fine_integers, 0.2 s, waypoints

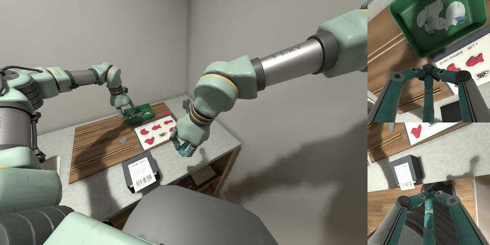R 334 102 201, -1 33 -94, 3 -94 -33, 0, tips 0 -7 147, 7 4 147, -6 5 147. L 521 477 100, 0 1 -100, 73 -69 0, 9, tips 0 16 143, 13 -10 144, -4 -2 138. Base. Camera 105 26 535, 71 21 -67, 28 -96 0
33429,10207,20072,-28042,-468,83,0,0,-663,14661,669,443,14661,-645,453,14700,52098,47675,9958,-28814,-12428,-81,878,0,1607,14310,1261,-1020,14408,-427,-236,13844,0,0,0

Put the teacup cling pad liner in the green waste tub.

33480,10265,20049,-28048,-467,88,0,0,-233,14437,178,207,14396,-132,134,14442,49446,50495,9914,-28407,-13224,5,0,0,1041,14036,349,-192,13818,-421,-222,13846,8,5,-374
